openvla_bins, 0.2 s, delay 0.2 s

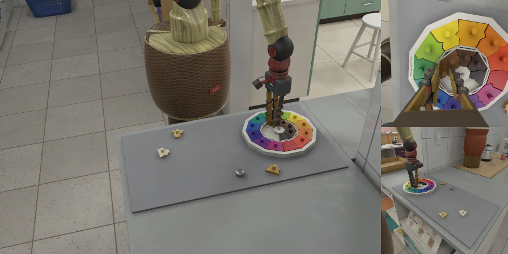R 307 -33 1453, 6 80 60, 40 53 -74, 22. Base. Camera 922, -6 -79 -60

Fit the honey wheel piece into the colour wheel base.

127 121 119 128 131 131 43 128 128 128
